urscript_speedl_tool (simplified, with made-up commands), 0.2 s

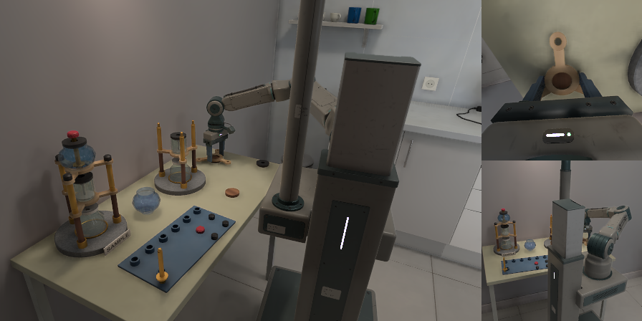R -85 599 1273, 0 100 0, -59 0 -81, 68. Base. Camera 622, 2 44 90, 100 -4 0

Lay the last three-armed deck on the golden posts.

speedl(in_tool([0.000, 0.000, 0.000, 0.00, 0.00, 0.00]), a=5)
rq_move(119)
set_base([0.000, 0.000, 0.00])
